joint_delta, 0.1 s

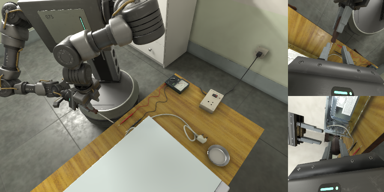R joints 43 26 -98 118 32 -22 -83, 432 82 173, 52 85 -3, 38 -26 -89, 22. L joints 112 23 -109 116 -67 17 -110, 452 134 238, -6 -9 -99, -92 39 2, 36. Torso joints 431. Camera 821 406 801, -58 -6 -81, -3 100 -6

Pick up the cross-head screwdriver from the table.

R475442514515545432431479 L493599501531523492520501
